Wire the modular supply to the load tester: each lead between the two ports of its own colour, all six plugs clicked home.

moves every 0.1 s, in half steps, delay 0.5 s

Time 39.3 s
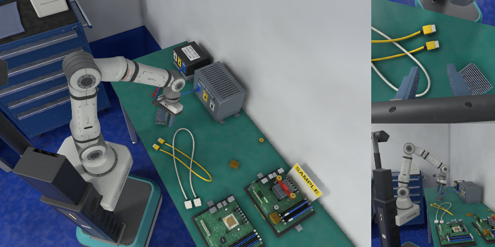C557 R485756411481596479431502573044e426650389

R484532466503578528500
R487534469501570528500
R489538475499554528500
R490542481499532524500
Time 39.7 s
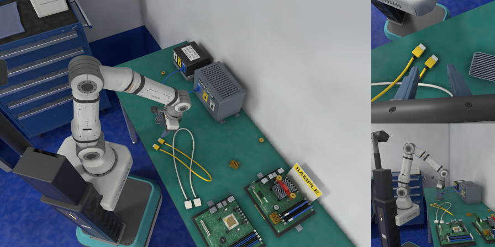C557 R481761403463593501487493599044e430651386

R492536487500514516500
R497518494
R498504500500500502500
hold
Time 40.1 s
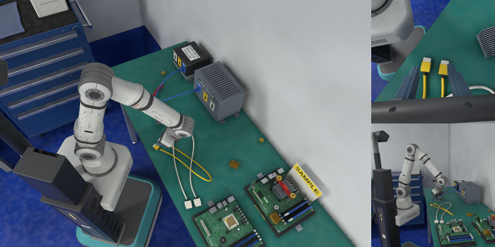C557 R478766397453585524537494593044e438653380

hold
R490508501500504498486
R482516504498508496500
R483520506498510496500
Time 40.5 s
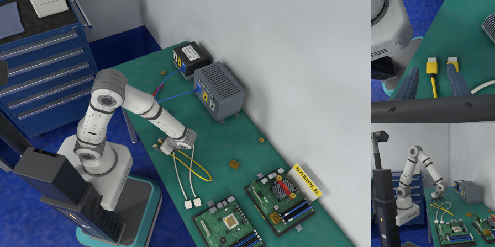C557 R476773394447579532551500586044e448656378

R489520505498508498500
R494520501
R500520500500502498500
R500518500
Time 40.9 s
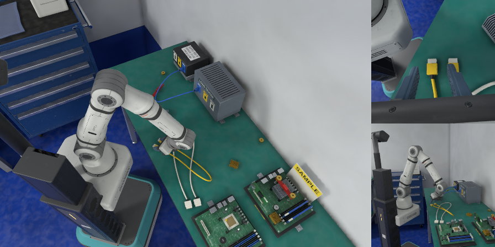C557 R476774394448579532552500585044e448656378

R500516500
R500510500
R502508500
hold
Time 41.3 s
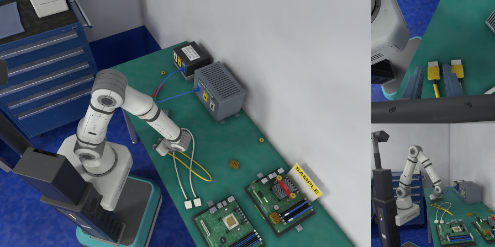C557 R473779395451580534557500582030e448656378

hold
hold
R500500500500500500470
hold
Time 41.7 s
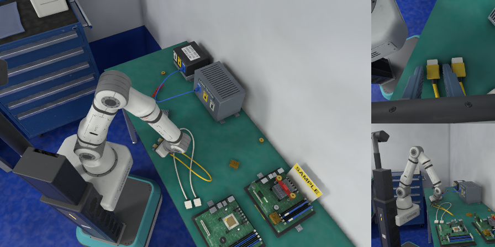C557 R473782395451580534557500582030e450658377

hold
hold
hold
hold
hold
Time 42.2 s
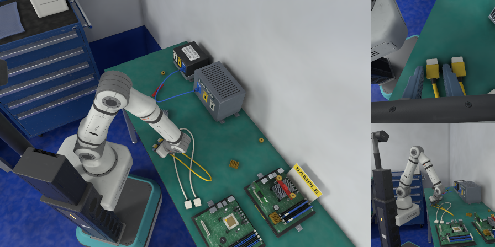C557 R473782395451580534557500582025e451658377

hold
R500470502500500498500
R500440504499496492500
R503420510499484474500
R508418515501468458500
R507420525503446453500
R506428532500428460500
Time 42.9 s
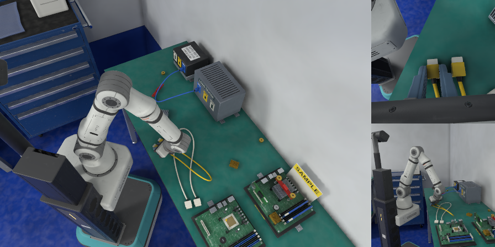C557 R473782395451580534557500582019e451658377

R507436542499418470500
R505444546497414476500
R504452550496412482500
R502460554492412487500
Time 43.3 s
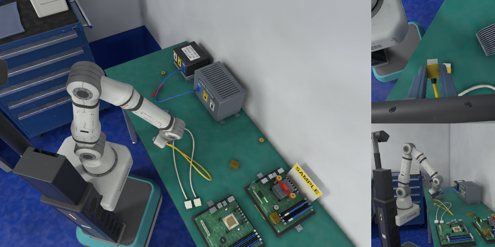C557 R474765397465590527541489590019e431651380

R504466556491412489500
R504470556491412491500
R502474558487412495500
R505476560486412498500
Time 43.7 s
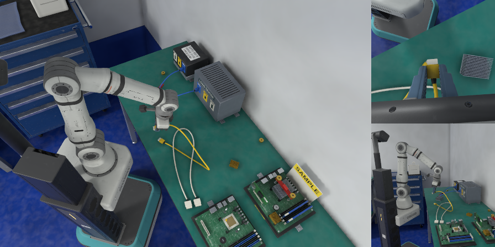C557 R475754405474596510488486598019e414648381

R505480560482414500500
R505484560480414500500
R505486562478416502500
R507486564474418503500
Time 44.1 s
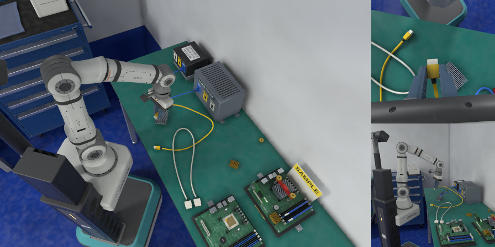C557 R475745418485598487424497565019e412648382

R507488564470418505500
R507492566468420506500
R508494568464422506500
R508494570460424504500
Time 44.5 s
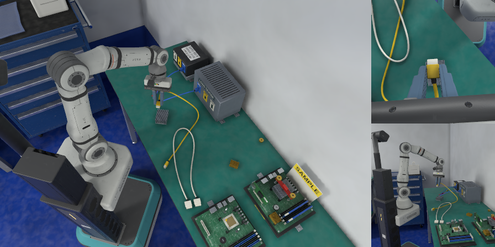C557 R476741430500595468400503507019e416649388

R508496574458426505500
R508498576454430505500
R510500575450432506500
R511502579446434504500
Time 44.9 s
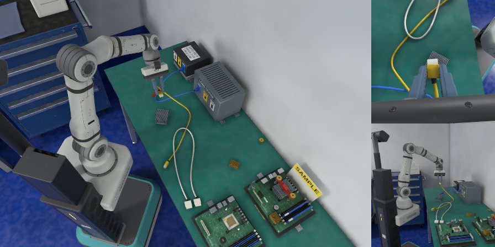C557 R478739444521586453413494451019e420650399

R509504581444438502500
R508506586440442503500
R510512589438446501500
R511518595434450499500
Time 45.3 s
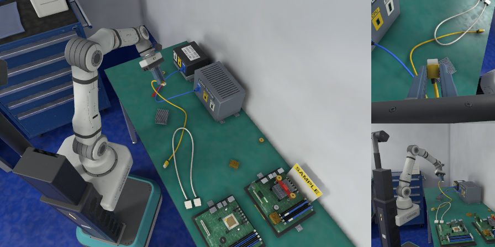C557 R479738460546570445449469419019e422655413

R511526599431454498500
R512534603429460496500
R516548603431466494500
R521562596435474493500
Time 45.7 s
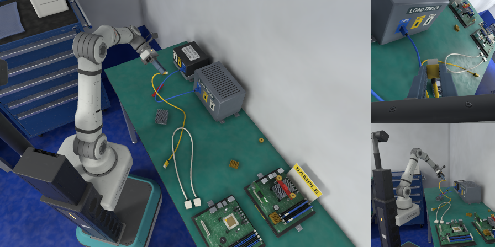C557 R481739477569547445486434426019e421663430

R525572578449482494500
R526576555465490496500
R526568533482498498500
R522554518
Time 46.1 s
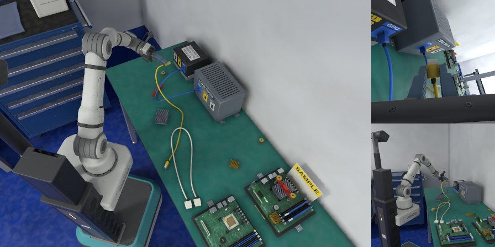C557 R483745499586519453502406466019e420678450

R515528506500502500500
R506508501
hold
hold
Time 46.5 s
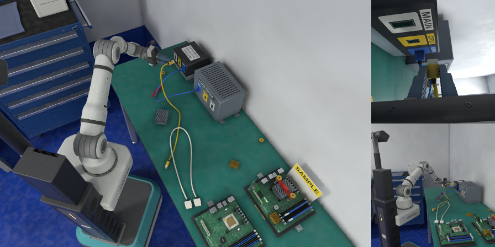C557 R487758513591502459500400497019e422699466

R506500503498500502500
R515500506497500506500
R517500508
R513498507
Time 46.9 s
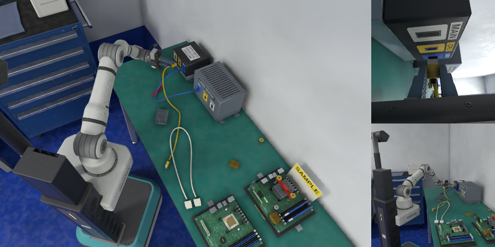C557 R491765516591500458500400500019e424707469

R509498505
R506500503
R506500503
R506500503
R506498503
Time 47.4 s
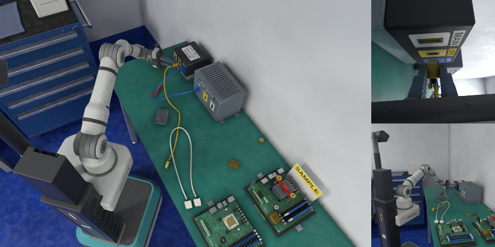C557 R493765517591502458503400501019e425708469

R506498503
R508500503
R510500503
R510500503
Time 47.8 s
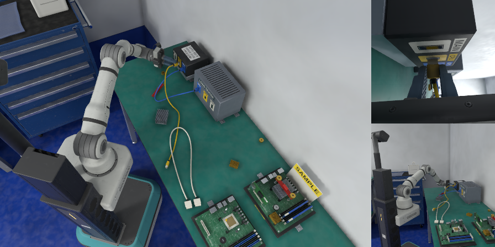C557 R495765518591502458503400501019e426709470

hold
hold
hold
hold
